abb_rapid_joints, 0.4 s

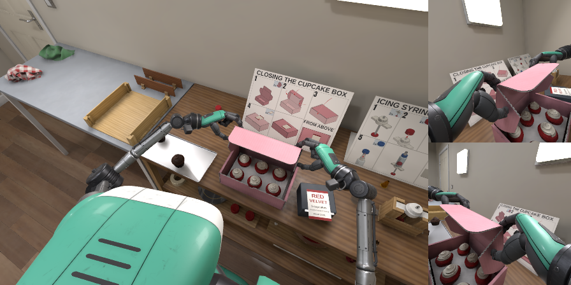R joints 33 44 -16 98 99 -51 -15, 556 -157 220, 13 70 -70, 76 38 52, 46, tips 13 17 124, 23 79 125, 7 78 125, -10 40 65, -21 39 59. L joints 41 46 -30 101 96 -41 -7, 555 95 224, 12 -71 -69, -76 38 -53, 47, tips 13 -17 124, 24 -79 125, 6 -78 125, -10 -40 66, -21 -39 59. Torso joints 300. Base. Camera 32 -150 913, 51 33 -79, 47 -88 -7
T_ROB_R: MoveAbsJ [32.9,44.1,-15.8,98.0,98.8,-51.0,-14.7], vmax, fine, tool0;
T_ROB_R: g_MoveTo 46.0;
T_ROB_R: Set_thumb [13.4,17.2,123.9];
T_ROB_R: Set_index [23.3,78.8,125.3];
T_ROB_R: Set_middle [6.6,77.5,124.8];
T_ROB_R: Set_ring [-9.6,40.0,65.1];
T_ROB_R: Set_little [-21.3,39.2,59.0];
T_ROB_L: MoveAbsJ [40.6,46.0,-30.2,101.0,96.2,-40.8,-6.7], vmax, fine, tool0;
T_ROB_L: g_MoveTo 46.7;
T_ROB_L: Set_thumb [13.5,-16.8,123.8];
T_ROB_L: Set_index [23.6,-78.8,124.8];
T_ROB_L: Set_middle [6.5,-78.2,124.7];
T_ROB_L: Set_ring [-9.8,-40.3,65.5];
T_ROB_L: Set_little [-20.8,-39.1,58.8];
Set_torso [299.7];
Set_base [0.0,0.0,0.0];

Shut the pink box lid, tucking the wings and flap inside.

T_ROB_R: MoveAbsJ [17.8,41.9,-7.0,106.0,103.1,-44.4,-32.8], vmax, fine, tool0;
T_ROB_R: g_MoveTo 54.6;
T_ROB_R: Set_thumb [16.4,10.2,123.9];
T_ROB_R: Set_index [24.1,80.9,125.0];
T_ROB_R: Set_middle [6.5,79.4,125.0];
T_ROB_R: Set_ring [-9.6,40.2,66.2];
T_ROB_R: Set_little [-21.3,39.3,60.1];
T_ROB_L: MoveAbsJ [26.7,47.3,-24.3,108.7,101.2,-31.2,-25.9], vmax, fine, tool0;
T_ROB_L: g_MoveTo 53.7;
T_ROB_L: Set_thumb [16.5,-10.8,124.8];
T_ROB_L: Set_index [23.6,-79.4,124.6];
T_ROB_L: Set_middle [6.8,-79.5,124.9];
T_ROB_L: Set_ring [-9.9,-40.4,66.6];
T_ROB_L: Set_little [-20.5,-39.2,59.4];
